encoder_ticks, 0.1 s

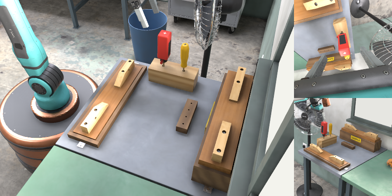R joints -17 -10 99 -3 70 7, 611 154 281, 36 6 -93, -17 99 0, 90. Camera 1087 -575 800, -39 56 -73, 84 54 -3
1859,1936,3169,2019,2847,2129,90

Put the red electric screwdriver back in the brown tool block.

done
